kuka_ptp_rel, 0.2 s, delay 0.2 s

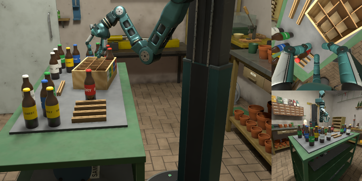R joints 75 24 119 40 -96 152, 292 -403 1083, 26 -13 -96, -87 41 -29, 36, tips 0 -26 152, 22 13 152, -23 13 153. Torso joints 761. Base. Camera 1006 855 1422, -57 -74 -36, -79 62 -1

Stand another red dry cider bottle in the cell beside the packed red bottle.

PTP_REL {A1 -5.72, A2 -1.07, A3 0.65, A4 0.38, A5 0.15, A6 -0.54}
GRIP(36.1)
